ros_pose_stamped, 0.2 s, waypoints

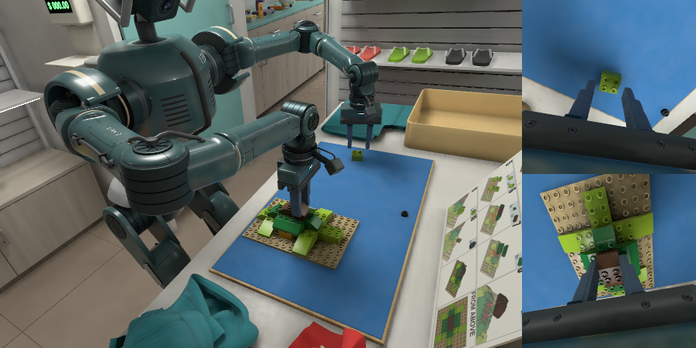R 409 -28 82, -1 0 -100, -1 -100 0, 30. L 430 335 62, 0 0 -100, -95 -30 0, 40. Base. Camera 668 -559 543, -47 70 -53, 86 51 -9
right_pose: {position: {x: 0.4093, y: -0.0284, z: 0.0823}, orientation: {x: 1.000, y: -0.007, z: -0.003, w: 0.001}}
right_gripper: {position: 0.0304}
left_pose: {position: {x: 0.4301, y: 0.3347, z: 0.0625}, orientation: {x: 0.806, y: -0.592, z: 0.002, w: 0.001}}
left_gripper: {position: 0.0404}
base: {forward: 0.0000, left: 0.0000, turn_left: 0.000}

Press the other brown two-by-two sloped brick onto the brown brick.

right_pose: {position: {x: 0.4093, y: -0.0284, z: 0.0793}, orientation: {x: 1.000, y: -0.007, z: -0.003, w: 0.002}}
right_gripper: {position: 0.0004}
base: {forward: -0.0002, left: 0.0002, turn_left: 0.000}
